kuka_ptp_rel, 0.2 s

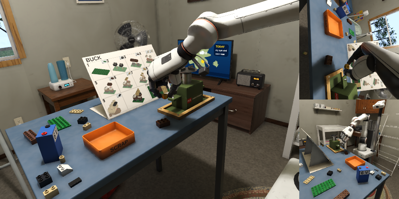R joints -23 -12 114 -28 39 -29, 577 161 120, 35 -36 -86, 73 68 0, 9, tips 22 46 177, 22 88 178, 10 64 89, -14 61 79, -31 59 72. Torso joints 251. Base. Camera 57 679 398, 71 -60 -37, -67 -74 -9

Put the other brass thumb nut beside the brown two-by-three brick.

PTP_REL {A1 -8.10, A2 2.92, A3 -0.58, A4 -14.85, A5 4.44, A6 18.99}
GRIP(0.0)
